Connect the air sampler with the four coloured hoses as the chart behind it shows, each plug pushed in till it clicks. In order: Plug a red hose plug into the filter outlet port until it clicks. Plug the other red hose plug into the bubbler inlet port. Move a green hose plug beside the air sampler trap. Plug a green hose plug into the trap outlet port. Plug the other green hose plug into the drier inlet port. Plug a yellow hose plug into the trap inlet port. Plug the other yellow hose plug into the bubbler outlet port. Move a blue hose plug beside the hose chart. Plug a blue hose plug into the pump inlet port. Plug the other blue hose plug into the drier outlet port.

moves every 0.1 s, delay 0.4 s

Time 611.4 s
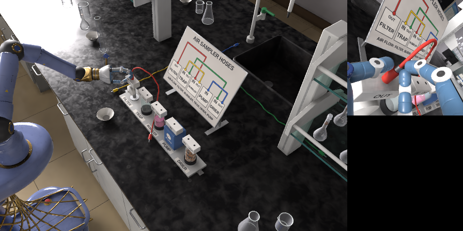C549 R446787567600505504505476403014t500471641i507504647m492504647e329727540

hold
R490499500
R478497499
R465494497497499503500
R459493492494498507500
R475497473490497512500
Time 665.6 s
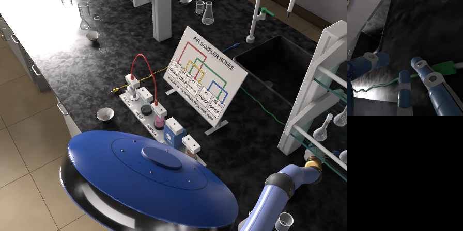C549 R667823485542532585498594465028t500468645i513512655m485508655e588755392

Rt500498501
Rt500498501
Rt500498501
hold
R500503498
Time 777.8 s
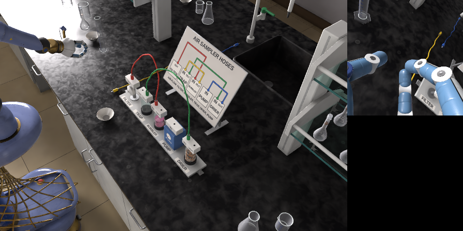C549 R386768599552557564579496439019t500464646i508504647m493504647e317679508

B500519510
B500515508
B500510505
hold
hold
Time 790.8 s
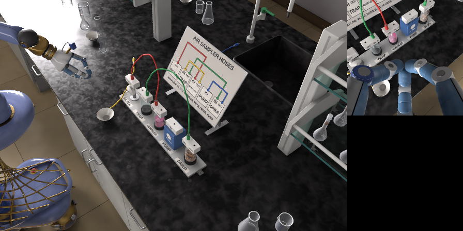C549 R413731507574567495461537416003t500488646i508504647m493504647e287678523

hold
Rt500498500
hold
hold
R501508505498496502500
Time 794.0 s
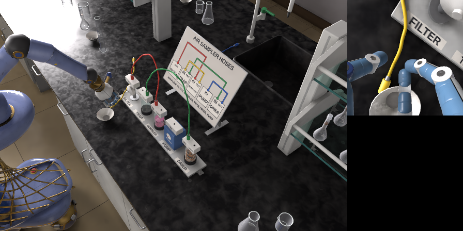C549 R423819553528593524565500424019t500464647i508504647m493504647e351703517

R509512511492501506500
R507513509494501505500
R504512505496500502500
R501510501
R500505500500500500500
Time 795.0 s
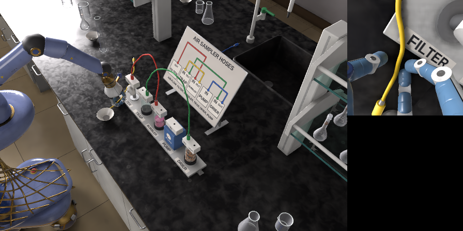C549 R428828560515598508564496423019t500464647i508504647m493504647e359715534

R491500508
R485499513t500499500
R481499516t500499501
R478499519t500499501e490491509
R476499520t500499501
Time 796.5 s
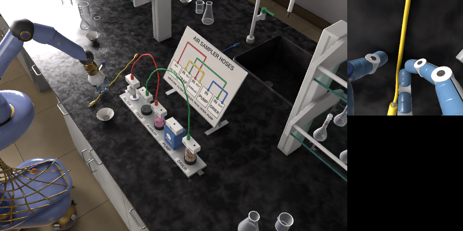C549 R405826580516598508564496423019t500464647i508504647m493504647e346705546

hold
hold
hold
hold
hold
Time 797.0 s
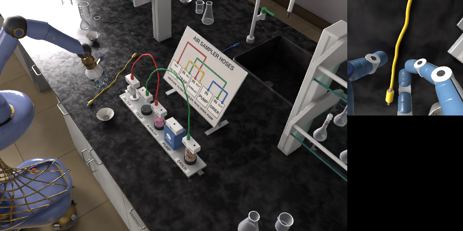C549 R403817581515598508564496423019t500464647i508504647m493504647e341700545

R497501494499497502500
R494502486498493505500
R491502478497490508500
R488503473496487511500
R486504470495485512500
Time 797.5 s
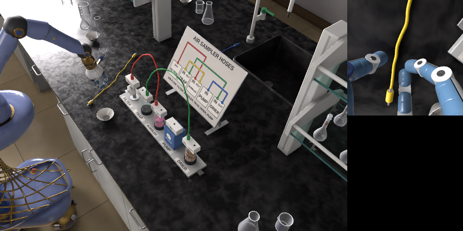C549 R403817581515599508564496423019t500464647i508504647m493504647e342701545

R487504471495486511500
R490502477496489509500
R493501485497492507500
R496501492
hold
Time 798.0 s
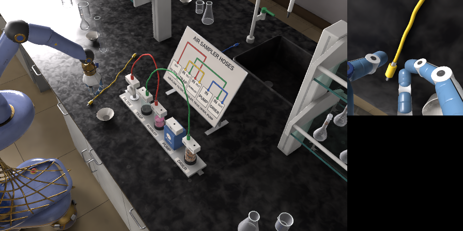C549 R396819567497600502580504440019t500464647i508504647m493504647e345701538

hold
hold
R499508500500499500500
R498515500e508508499
R498518500
R499516500500500500500
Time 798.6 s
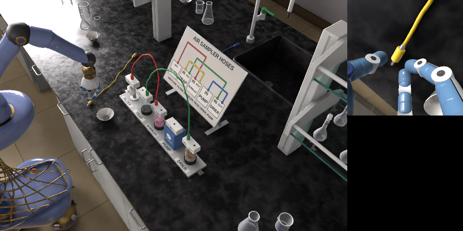C549 R394819561489599499585509448019t500464647i508504647m493504647e347702535

R499513500
R499510499
R499506499
hold
R499502500i500502501m500501500
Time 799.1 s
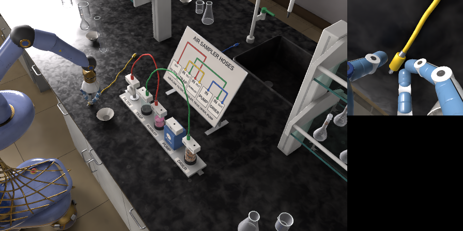C549 R393826561489599498585509449019t500464647i508504647m493504647e350705535

hold
Rt500510500i500503501m501502500
Rt500516502i500504502
Rt500516501
Rt500516499
Rt500521496i501504502m501500500
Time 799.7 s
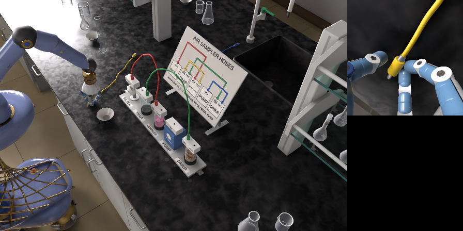C549 R393829561489599498586508449018t500464647i507504646m493504647e351706536

Rt500522494i502502501m501498500
Rt500525491i503499501m501495499
Rt500529485i504493500m502490497
Rt500531481i504488499m502485495
Ri504483497m503480493
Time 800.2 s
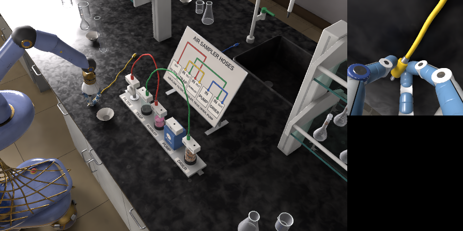C549 R392828561489599498586509449010t500480650i506507647m492507647e351706536

Rt500529481i502482496m505478491
Rt500529481i500481495m508477490
hold
hold
R500501500
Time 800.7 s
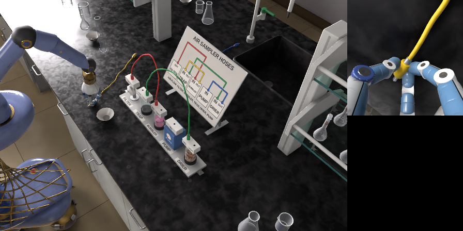C549 R392828561489599499586509449010t500485649i507510647m493510648e351706536

R500498500
R501494500
R500489500
R500482499
R499476499500501499500
R497471500503505495500
R495467500507510491500
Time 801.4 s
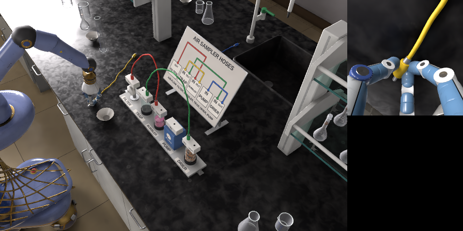C549 R393827561489599498586509449010t500484649i507509647m493509647e351706536

R494467498509514488500
R493469498510515487500
R493470499510515487500
R492469499510515486500
R492470500510515486500
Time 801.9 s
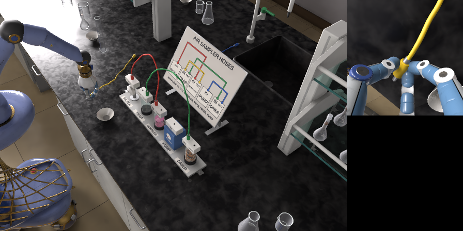C549 R392814561497600504582505443010t500484649i507509647m493509647e341696532

R493469500511515487500
R494467499511516488500
R495464499511516489500
R497460499511516490500
R500457498512516492500
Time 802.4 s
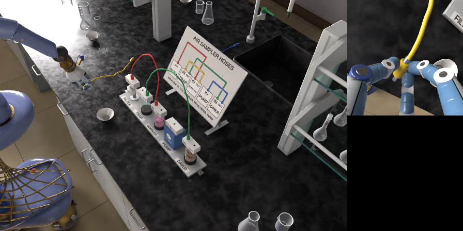C549 R389797561526595519563498422010t500484649i507509647m493509647e318682525

R501456498512515495500
R502456498512513496500
R504456498511513497500
R504456497511513499500
R504456497511512499500
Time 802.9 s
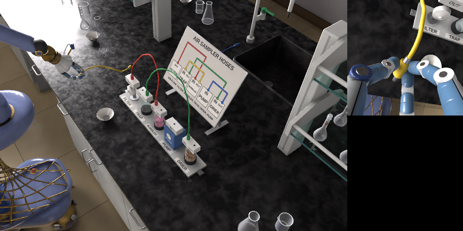C549 R387779561549583525539505408010t500484649i507509647m494509647e294678519

R505456495511512498500
R507458489511513498500
R510462483509515498500
R513470475507515498500
R515477468505513498500
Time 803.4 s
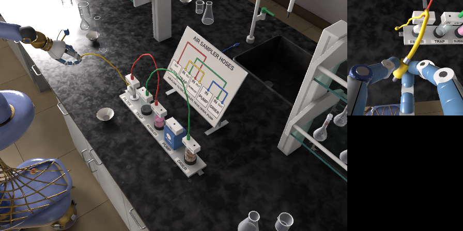C549 R389752559561574529513526404010t500484649i507509647m494509647e278679516

R516486463502512498500
R516494460500512498500
R516498460499511498500
R516499459498510498500
R516500459498510499500
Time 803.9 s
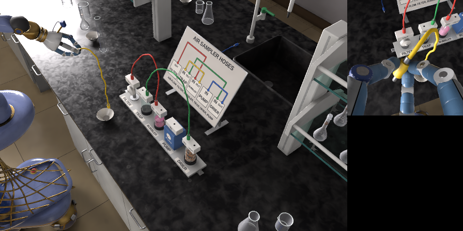C549 R394734550570568524492540409010t500484649i507509647m494509647e272680518

R517501459498510499500
R517500460498510498500
R515500461498510499500
R512500468498508499500
R509500477499506499500
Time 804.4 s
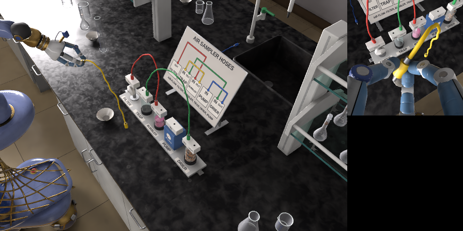C549 R403731528575566509475540412010t500484649i507509647m494509647e276679520

R505500488499503499500
hold
R500499499
hold
hold
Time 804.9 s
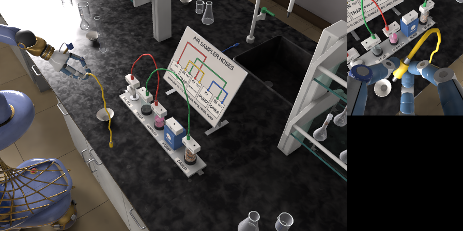C549 R411731508576565495461539416010t500484649i507509647m494509647e284678519

hold
hold
hold
hold
hold
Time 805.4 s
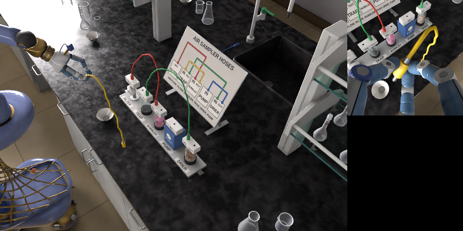C549 R412731505576565493460538417010t500484649i507509647m494509647e284678519

hold
hold
hold
hold
hold
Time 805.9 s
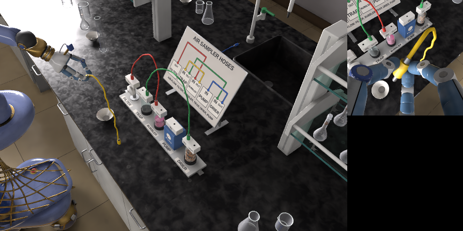C549 R412731505576564493460538417010t500484649i507509647m494509647e284678519

hold
hold
hold
hold
hold
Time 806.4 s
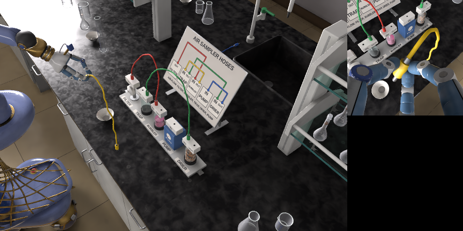C549 R412731505576564493460538417010t500484649i507509647m494509647e284678519

hold
hold
hold
hold
hold
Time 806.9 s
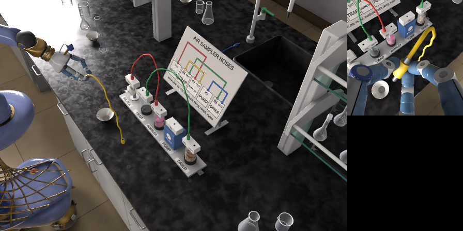C549 R412731505576564493460538417010t500484649i507509647m494509647e284678519

hold
hold
hold
hold
hold
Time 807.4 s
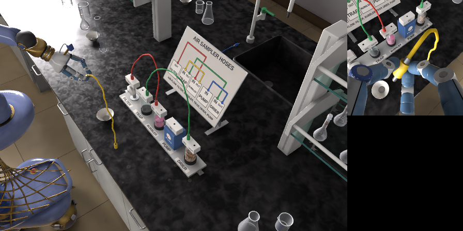C549 R412731505576564493460538417010t500484649i507509647m494509647e284678519

hold
hold
hold
hold
hold
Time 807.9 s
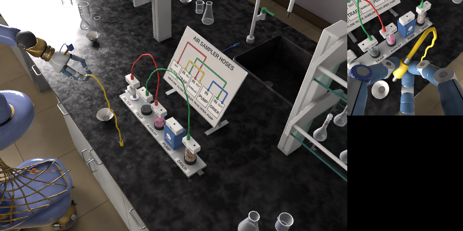C549 R412731505576564493460538417010t500484649i507509647m494509647e284678519

hold
hold
hold
hold
hold
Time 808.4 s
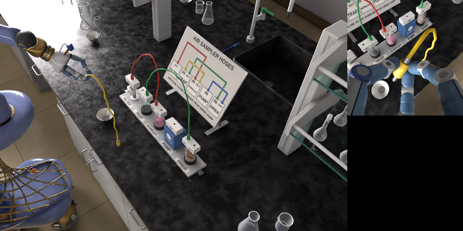C549 R412731505576564493460538417010t500484649i507509647m494509647e284678519

hold
hold
hold
hold
hold
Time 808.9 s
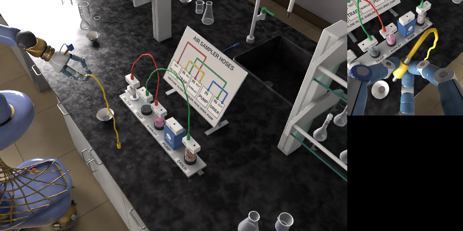C549 R412731505576564493460538417010t500484649i507509647m494509647e284678519

hold
hold
hold
hold
R501510500
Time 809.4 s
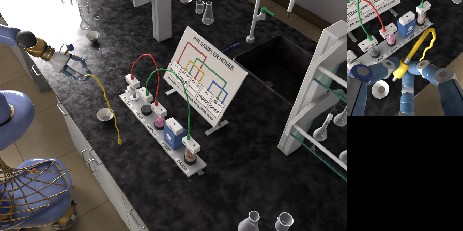C549 R412731505576564493460538417010t500484649i507509647m494509647e284678519

R502521499500501500500
R504532498500501501500
R505538497
R506542499499499500500
R508542502498499498500
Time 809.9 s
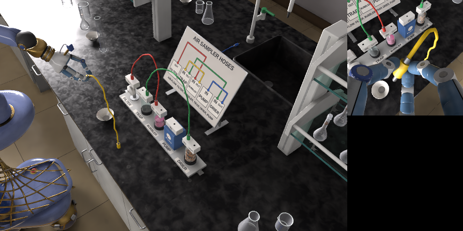C549 R412733505576564493460538417010t500484649i507509647m494509647e285678519

R511537508496496494500
R513531513494494491500
R515527517492493488500e530503491
R517523521491492485500
R519520523491491483500
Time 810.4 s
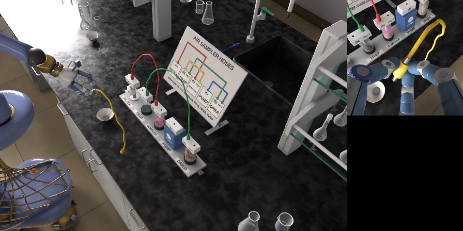C549 R415754505576564492460537416010t500484649i507509647m494509647e295678517

R520519526490489482500
R521519528489490482500
R524518531489491482500
R528516535488493483500
R532512537489496485500
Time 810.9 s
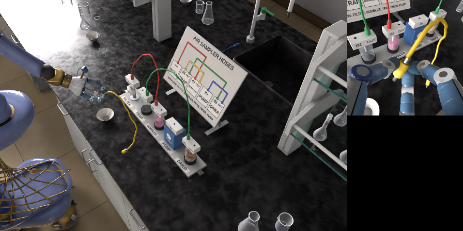C549 R425767514590544496480531407010t500484649i507509647m494509647e313681512

R533507539490498487500
R534504539490500489500
R535505536491502491500
R537510528494502494500
R534514517497501496500
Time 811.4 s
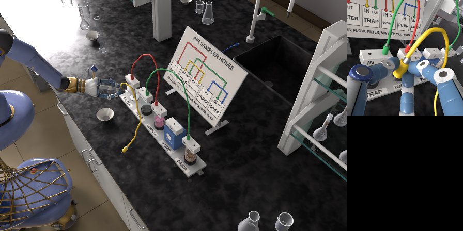C549 R437775529598518502500516401010t500484649i507509647m494509647e342695511

R526514507
R516510502
R507503500
hold
hold
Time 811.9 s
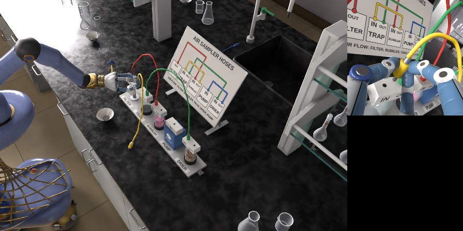C549 R458780547600502499499501400010t500484649i507509647m493509647e358711521

hold
R500500500499500500500
R498503500500500502500
R494508501502500505500
R494510501502500505500
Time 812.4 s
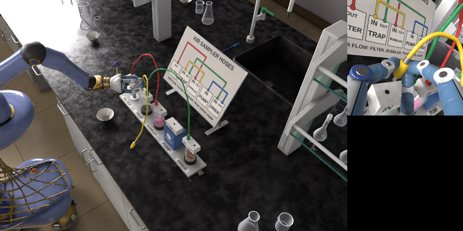C549 R462783547600502499499501400010t500484649i507509647m493509647e361715521

R498509500501500504500
R502508499
R503506499
R502504500498500501500
R502503500497500503500
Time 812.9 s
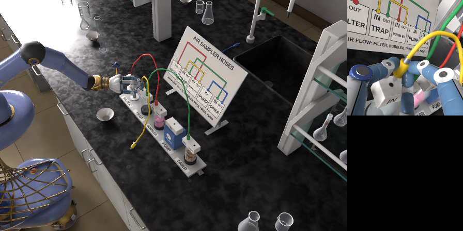C549 R461786548600507499499502400010t500484649i507509647m493509647e360714521

R502502500496500503500
R501503500496500504500
R501504500497500504500
R501505499498500503500
hold
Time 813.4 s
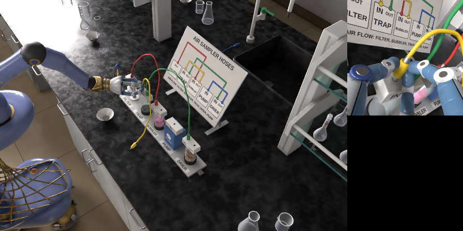C549 R461789548599511499499500400009t500483649i508508647m494509647e361715521

R501505499499500501500
hold
hold
hold
hold
